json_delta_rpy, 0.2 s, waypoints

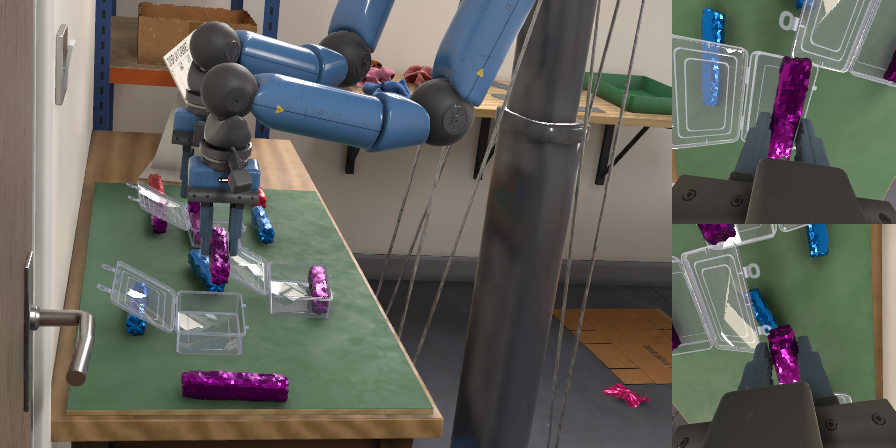R 506 17 165, 7 3 -100, 96 -29 6, 28. L 522 193 141, -3 -9 -100, -97 24 1, 28. Base. Camera 937 1492 639, -39 -86 -32, -92 38 10

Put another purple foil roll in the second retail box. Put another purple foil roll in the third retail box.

{"right": {"position": {"x": -46.6, "y": 42.6, "z": -6.4}, "rotation": {"roll": 1.9, "pitch": 1.2, "yaw": -1.0}, "grip": 0.28}, "left": {"position": {"x": 35.4, "y": 16.9, "z": -17.1}, "rotation": {"roll": 0.2, "pitch": -0.2, "yaw": -0.1}, "grip": 0.27}, "base": {"forward": 0.6, "left": -0.6, "turn_left": 0.0}}
